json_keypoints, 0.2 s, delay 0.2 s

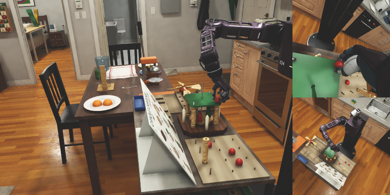R 408 -24 163, 24 -11 -97, -85 45 -26, 18, tips 14 23 105, 20 54 105, 5 54 105, -8 36 47, -18 35 42. Base. Camera 800 914 617, -6 -91 -40, -99 9 -5
{"arm": {"points": [379.8, -10.7, 279.1, 424.4, -32.8, 168.2, 391.7, -15.4, 158.2], "thumb": [14.5, 23.1, 104.8], "index": [19.8, 54.0, 104.8], "middle": [4.7, 54.0, 104.9], "ring": [-8.3, 35.7, 47.0], "little": [-18.4, 35.1, 42.3]}, "base": [0.0, 0.0, 0.000]}

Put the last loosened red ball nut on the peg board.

{"arm": {"points": [378.5, -35.9, 279.7, 418.0, -18.9, 167.0, 397.3, -28.5, 160.8], "thumb": [11.5, 37.1, 100.7], "index": [19.7, 51.4, 104.3], "middle": [5.4, 49.5, 103.2], "ring": [-8.4, 34.9, 47.8], "little": [-18.2, 35.1, 42.2]}, "base": [0.2, -0.1, 0.000]}
